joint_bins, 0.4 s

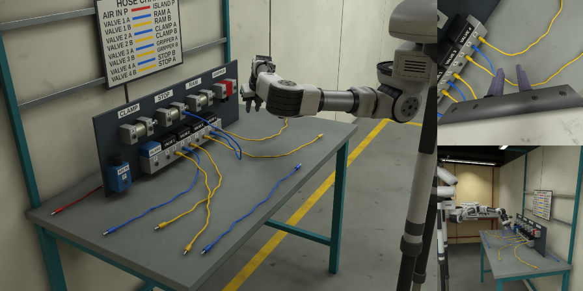R joints -56 99 87 112 -90 -61 -18, 779 -83 186, 38 -33 -87, -66 -75 0, 26. Torso joints 661. Base. Camera -53 1337 769, 53 -75 -41, -83 -56 -4

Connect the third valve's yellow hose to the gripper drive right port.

146 115 138 147 135 136 148 60 129 128 128 128
